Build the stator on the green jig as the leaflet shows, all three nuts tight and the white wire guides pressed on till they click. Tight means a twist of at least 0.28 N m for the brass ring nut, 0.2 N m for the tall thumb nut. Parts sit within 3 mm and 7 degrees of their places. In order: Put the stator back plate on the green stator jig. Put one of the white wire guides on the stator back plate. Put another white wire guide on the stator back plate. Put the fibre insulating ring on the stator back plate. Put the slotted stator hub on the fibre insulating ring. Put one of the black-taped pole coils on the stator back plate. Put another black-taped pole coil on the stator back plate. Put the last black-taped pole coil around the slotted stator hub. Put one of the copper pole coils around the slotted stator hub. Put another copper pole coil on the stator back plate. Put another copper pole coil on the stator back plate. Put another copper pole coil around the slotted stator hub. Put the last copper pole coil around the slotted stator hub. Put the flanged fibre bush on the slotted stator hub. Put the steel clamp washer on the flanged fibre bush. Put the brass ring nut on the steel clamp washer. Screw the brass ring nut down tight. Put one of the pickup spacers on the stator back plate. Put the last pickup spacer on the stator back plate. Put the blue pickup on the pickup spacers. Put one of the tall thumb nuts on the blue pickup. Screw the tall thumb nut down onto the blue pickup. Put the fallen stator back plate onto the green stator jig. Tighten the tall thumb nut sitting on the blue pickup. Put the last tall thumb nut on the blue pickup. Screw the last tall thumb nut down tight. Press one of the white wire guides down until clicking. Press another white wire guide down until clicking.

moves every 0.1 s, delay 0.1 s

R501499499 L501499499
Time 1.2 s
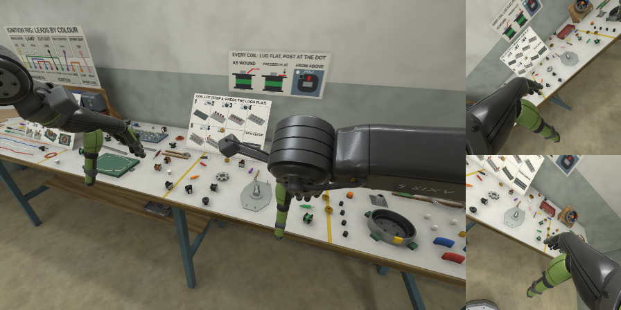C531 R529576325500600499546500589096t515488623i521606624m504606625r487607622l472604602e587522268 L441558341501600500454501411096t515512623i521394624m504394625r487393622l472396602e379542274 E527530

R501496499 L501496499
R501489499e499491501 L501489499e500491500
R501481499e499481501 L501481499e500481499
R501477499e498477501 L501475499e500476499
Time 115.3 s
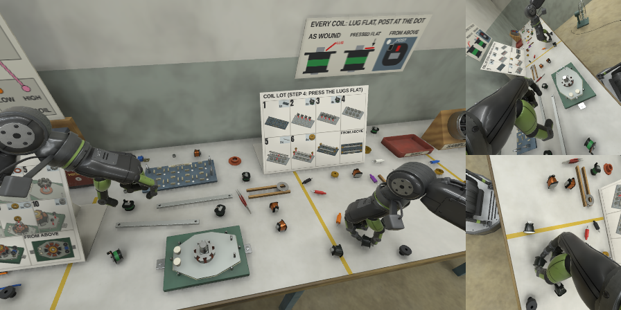C541 R592634318539587470431550552009t515529624i515564625m507544567r491540559l479540554e628570257 L446592320500600500403500474038t515489614i515417615m506457574r490460566l479461560e378579269 E506541

R495451498501497501500e502486501
R484453496501494502500e500488505
R470461494502492503500m500501498r500501499l500501499
R458475493502492504500
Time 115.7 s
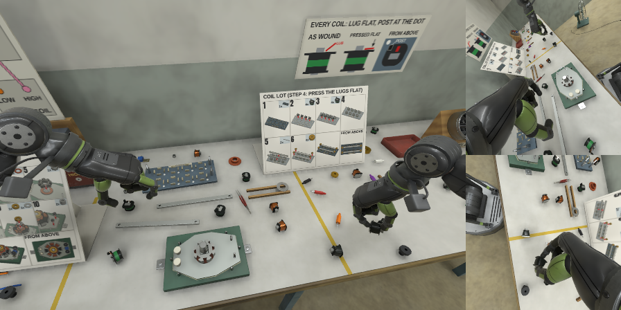C541 R589615317539588474427547549009t515530624i515564625m507544564r490541557l479541552e629564257 L446592320500600500403500474038t515489614i515417615m506457574r490460566l479461560e378579269 E506541

R452489492501492504500
R449496491501492504500
R447498491502492504500
R448499491502492504500
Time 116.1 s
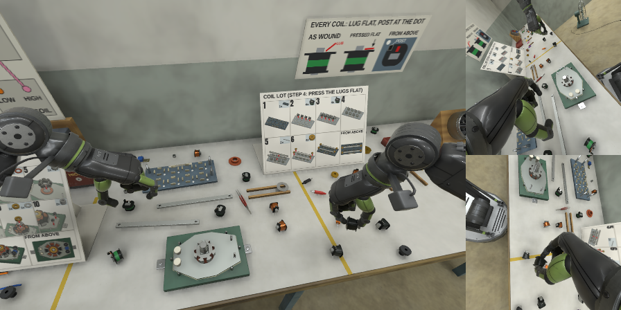C541 R568608315537591482418542540010t515530624i515564625m507545563r490542556l478541551e625565265 L446592320500600500403500474038t515489614i515417615m506457574r490460566l479461560e378579269 E506541

R448499491501492505500e481505527
R448499491501492505500
R448498490502492504500
R449499491502493504500
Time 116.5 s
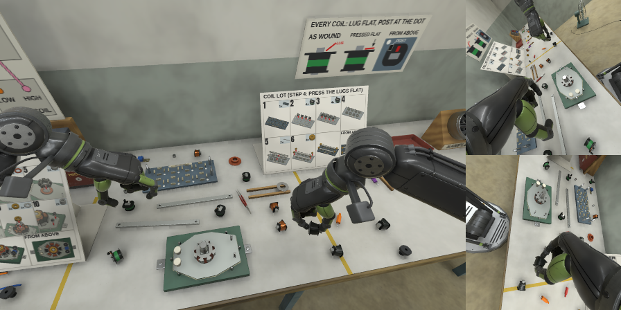C541 R545608311533593488412535530010t515530624i515564625m507545563r490542556l478541551e616567278 L446592320500600500403500474038t515489614i515417615m506457574r490460566l479461560e378579269 E506541

R448499491501492505500
R448499491501492505500
R449499491501492505500
R450499491501492505500
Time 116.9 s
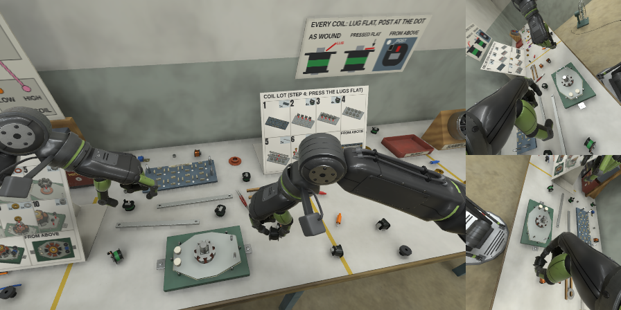C541 R522608308529596494407529520010t515530624i515564625m507545563r490542556l478541551e602571290 L446592320500600500403500474038t515489614i515417615m506457574r490460566l479461560e378579269 E506541

R451499491500492505500
R458498492501493504500
R469498494501495503500
R484499496
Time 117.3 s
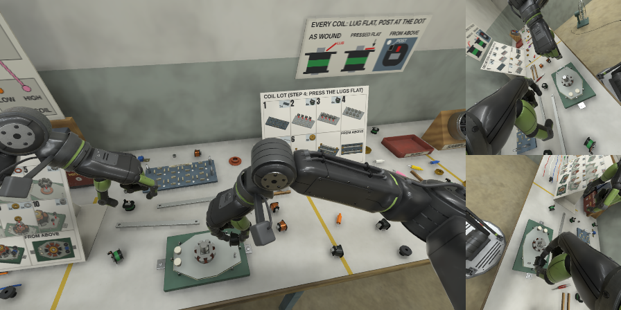C541 R500608305523597498403524509010t515530624i515564625m507545563r490542556l478541551e586573299 L446592320500600500403500474038t515489614i515417615m506457574r490460566l479461560e378579269 E506541

R496499498
R501499499500500501500
hold
B500500501
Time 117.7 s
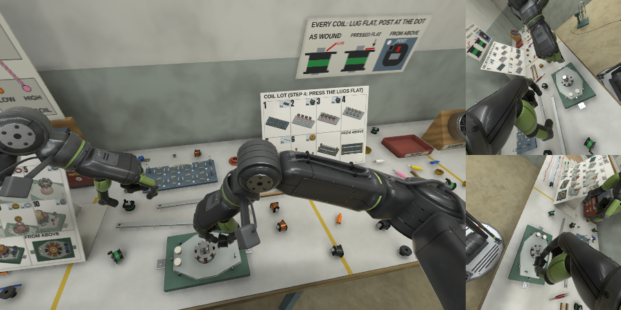C541 R496608304522598498403522507010t515530624i515564625m507545563r490542556l478541551e582574300 L447592320500600500403500474038t515489614i515417615m506457574r490460566l479461560e378579269 E506541

B502501510
B505502527
B508503544
B510504555
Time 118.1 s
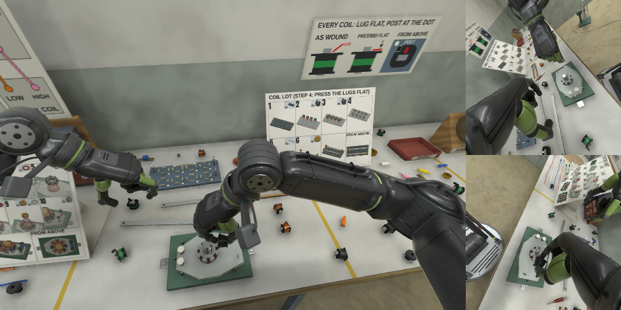C541 R496608305522598498403522507010t515530624i515564625m507545563r490542556l478541551e582574301 L446592320500600500403500474038t515489614i515417615m506457574r490460566l479461560e378579269 E506541

B511505559
Rt500510498i502489497r500501499 B511505557
B509504547
B506502531
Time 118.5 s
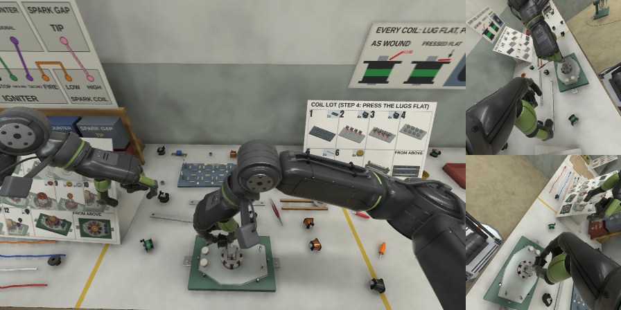C541 R496608304522598498403522507010t515529624i515564625m507545563r490542556l478541551e582574300 L446592320500600500403500474038t515489614i515417615m506457574r490460566l479461560e378579268 E506541

B502501513
hold
hold
hold
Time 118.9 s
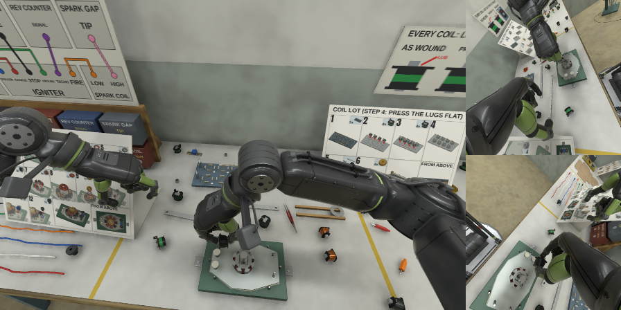C541 R496608304522598498403522507010t515529624i516564625m507545563r490543556l478541551e582574300 L447592320500600500403500474038t515489614i515417615m506457574r490460566l479461560e378579268 E506541

hold
R501514500500498501500
R502529499500496502500
R503534499
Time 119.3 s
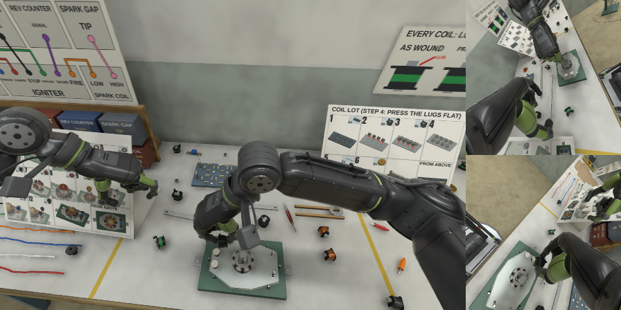C541 R496611305521598499402521506010t515529624i516564625m507545563r490543556l478541551e583575299 L447592320500600500403500474038t515489614i515417615m506457574r490460566l479461560e378579269 E506541

R503531499500498501500
R502519499500499500500
R501506499
hold
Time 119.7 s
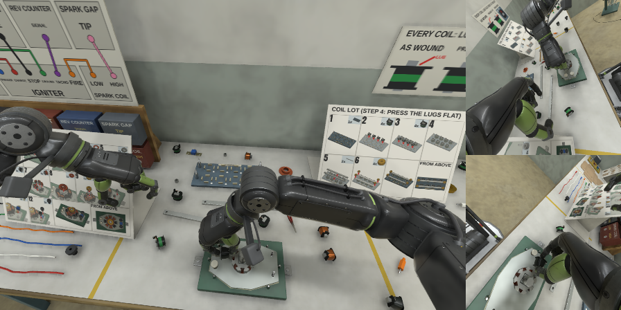C541 R496623304520598499402520502010t515529624i516564625m507545563r490543556l478541551e584583296 L447592320500600500403500474038t515489614i515417615m506457574r490460566l479461560e378579269 E506541

hold
hold
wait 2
R502499498
hold
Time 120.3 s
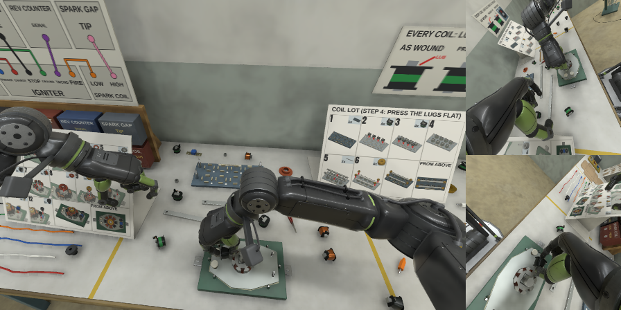C541 R496624304520598499402520503010t515529624i516564625m507545563r490543556l478541551e584583296 L447592320500600500403500474038t515489614i515417615m506457574r490460566l479461560e378579269 E506541

hold
Rt502511497i501490497
hold
R501499500500501500500
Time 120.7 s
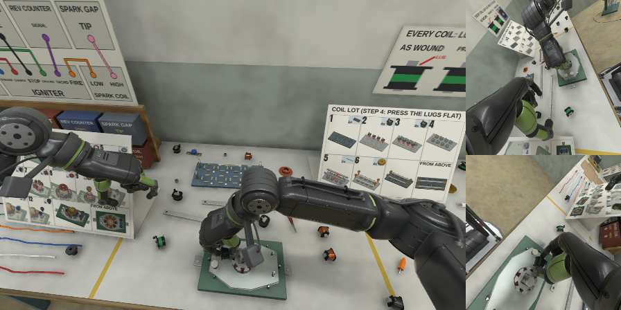C541 R497624304520598499402520503010t515529624i515564625m507545563r490543556l478541551e585583296 L447592320500600500403500474038t515489614i515417615m506457574r490460566l479461560e378579269 E506541

R502501500501503499500
R502503500501504498500
R502505499
R501507499
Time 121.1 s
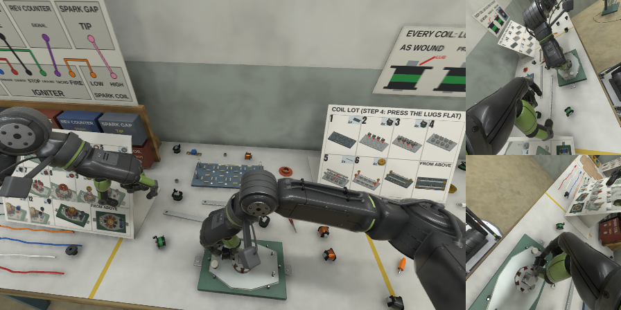C541 R497625305522598499403522507010t516529624i515564625m507545563r490543556l478541551e584583296 L447592320500600500403500474038t515489614i515417615m506457574r490460566l479461560e378579269 E506541

R501510499
R502509499
R503505499
R503502499
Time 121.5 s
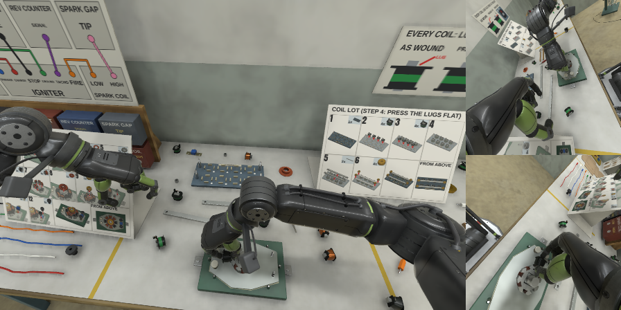C541 R498629304522598498403522507010t516529624i515564625m507545563r490543556l478541551e585585295 L447592320500600500403500474038t515489614i515417615m506457574r490460566l479461560e378579269 E506541

R501501499
R500502499
R501504499
R501503499
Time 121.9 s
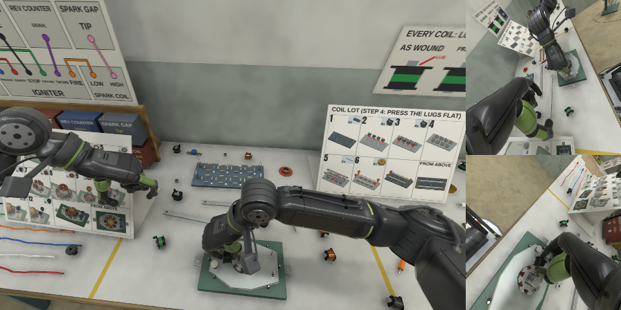C541 R498630304522598498403522507010t516529624i515564625m507545563r490543556l478541551e585585294 L447592320500600500403500474038t515489614i515417615m506457574r490460566l479461560e378579269 E506541

R501501499
hold
hold
R501502499
R501504499
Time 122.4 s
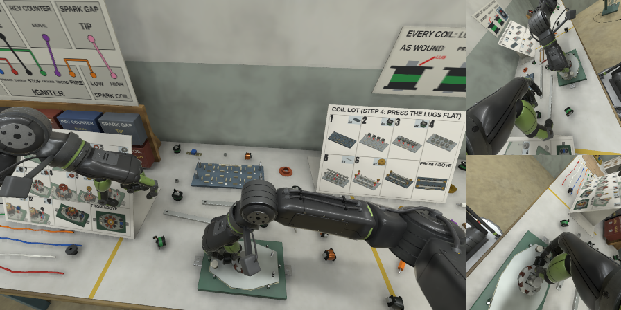C541 R498631304522598498403522507010t516530624i515564625m507545563r490543556l478541551e585586294 L447592320500600500403500474038t515489614i515417615m506457574r490460566l479461560e378579269 E506541

Rt500510497
R502503499t500508498i501492498
R501503500t500503499i500497499
R500502500t500499500i500501500
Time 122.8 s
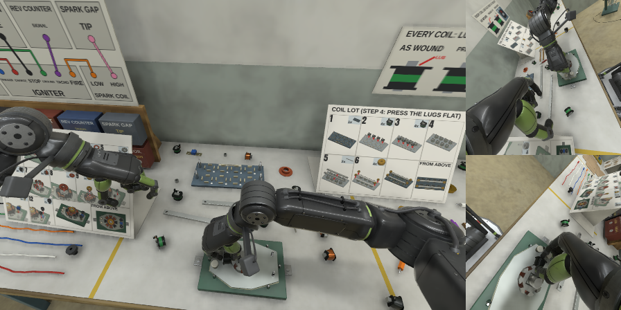C541 R498632305522597499403522507010t516529624i515564625m507545563r490543556l478541551e585586294 L447592320500600500403500474038t515489614i515417615m506457574r490460566l479461560e378579269 E506541

R500502499t500497500i500503500
R500502499i500504500
Ri500502500
Rt500499500
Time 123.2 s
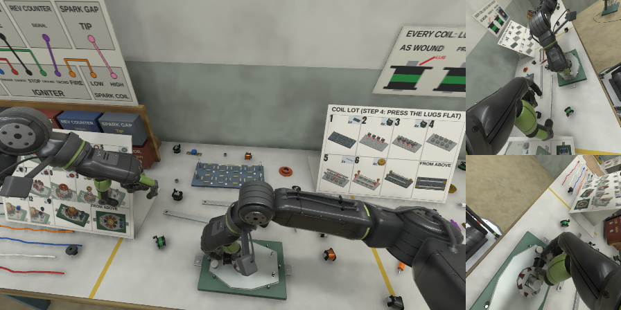C541 R497632305522597499403522507015t516526624i515567625m507545563r490543556l478541551e584586294 L447592320500600500403500474038t515489614i515417615m506457574r490460566l479461560e378579269 E506541

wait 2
R502496499
R502490499
R501482499
R500476499t500499500m500500501r500500501
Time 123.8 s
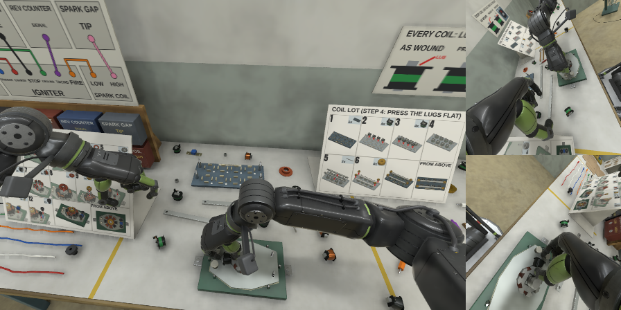C541 R497630305522597498403522507015t516526624i515567625m507545563r490543556l478541551e584586295 L447592320500600500403500474038t515489614i515417615m506457574r490460566l479461560e378579269 E506541

R500474499i500501500m500499505r500497503l501498503
R500476499t499499500m500499506r500498506l500498505
R501485498i500502500m500500506r500499504l500499503
Rm500500503r500501505l500499505
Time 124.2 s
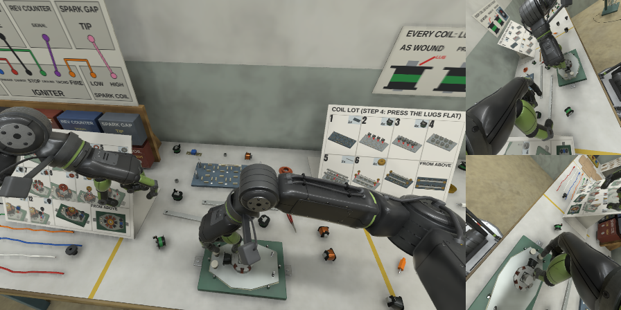C541 R497620305522598499403522507016t516525624i515568625m507544567r490540559l479540554e584581297 L447592320500600500403500474038t515489614i515417615m506457574r490460566l479461560e378579269 E506541

R501499499m499500502
Rm499500502r500500503l501500504
Rm500500502r500500502
Rm500500502l500500501
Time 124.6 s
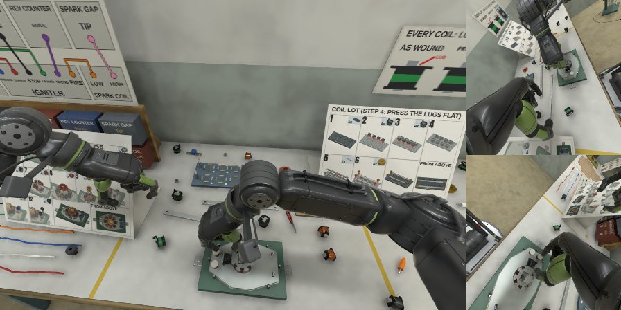C541 R497619305522598498403522507017t515525624i515570625m506543571r490541565l479539559e584580297 L447592320500600500403500474038t515489614i515417615m506457574r490460566l479461560e378579269 E506541

Rt500499501i500501501m500500502r500500501
Rt500491502i501508502m499501512
Rt500479502i503521502m499509533
Rt500472499i506529499m499537547
Rt500473497i505525497m500558538
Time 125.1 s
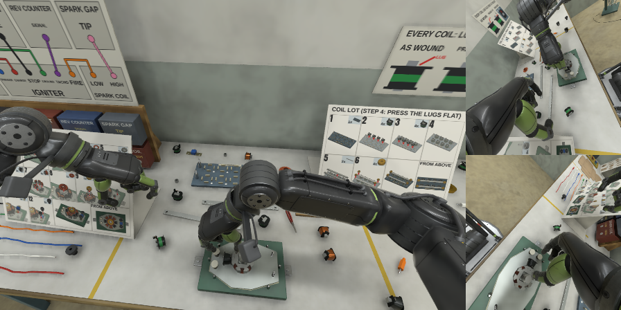C541 R497619305522598498403522507033t515515626i516581627m505544588r490541566l478539560e584580297 L447592320500600500403500474038t515489614i515417615m506457574r490460566l479461560e378579269 E506541

Rm501551516r500499500
Ri503505498m501525501
Ri502501500m501509499
Ri502501500
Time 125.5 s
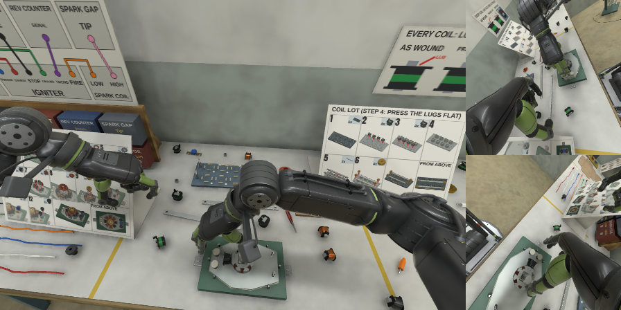C541 R497619305522598498403522507096t515488623i522605624m506603625r490540566l478539560e584580297 L447592320500600500403500474038t515489614i515417615m506457574r490460566l479461560e378579269 E506541

hold
R502495499500502500500t500516501i500485501m500488500
R505487500500507499500i500488501m500488500
R513483500500512499500t500513500i500488500m500488500
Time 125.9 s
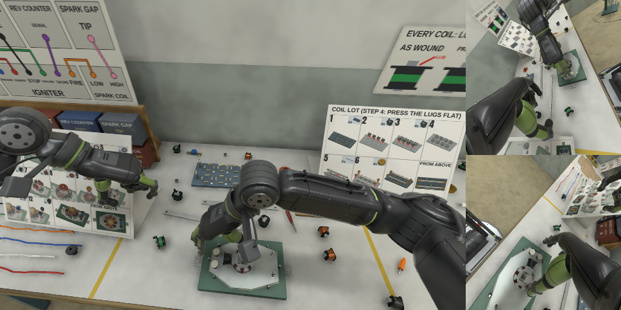C541 R497618304522598498403522508094t515492624i524601626m506602625r490540566l478539560e584580297 L447592320500600500403500474038t515489614i515417615m506457574r490460566l479461560e378579269 E506541

R523485501500516499500t500512500i500489500m500488500
R531490501500519498500t500514500i500488500m500488500
R534494501499519498500t500507500i500489500m500488500
R535497501499519498500t500504500i500495500m500495500
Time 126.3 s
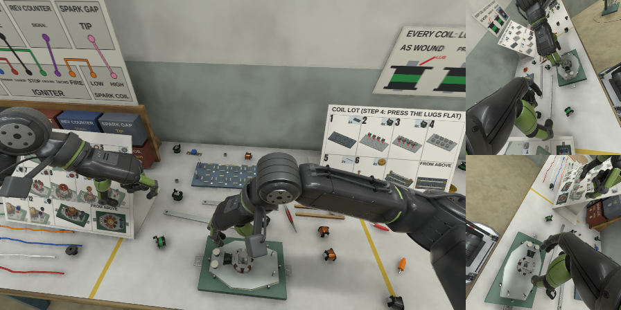C541 R506612305523597493408524530057t515512624i524584626m506585625r490540566l478539560e591577295 L447592320500600500403500474038t515489614i515417615m506457574r490460566l479461560e378579269 E506541

R534499501499518498500t500502500i500496500m500495500e527494485
R534500501499518498500t500503500i500498500m500498500
R535499501499519499500t500502500m500497500
R535499501498519499500t500503500i500497500
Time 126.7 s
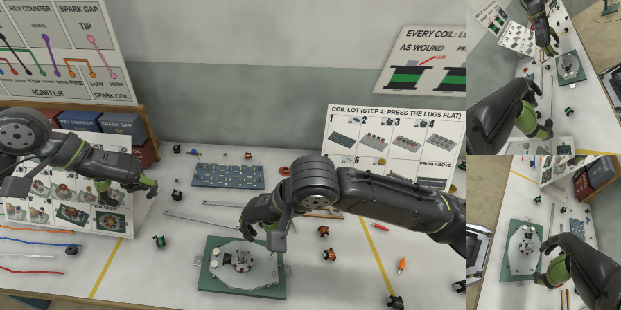C541 R521612306523596485421527555046t515516624i524577626m506578625r490540566l478539560e603575288 L446592320500600500403500474038t515489614i515417615m506457574r490460566l479461560e378579269 E506541

R535499502498518498500t500501500i500499500m500499500
R535500502499518498500
R535500501499519499500t500499500i500501500
R535499501498519499500
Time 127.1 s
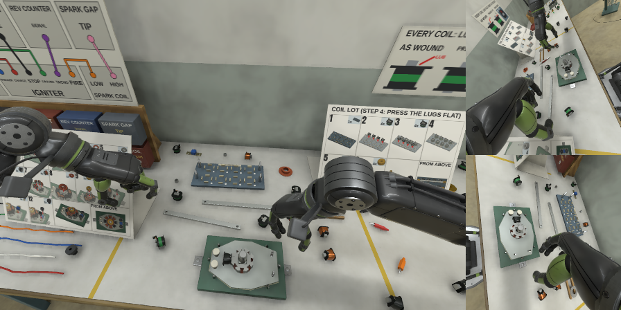C541 R536612306519595477440530575043t515518624i524575626m506576625r490540566l478539560e614573278 L446592320500600500403500474038t515489614i515417615m506457574r490460566l479461560e378579269 E506541

R535499501498518499500
R535499501499518499500
R535499501499519499500
R535500500498519499500
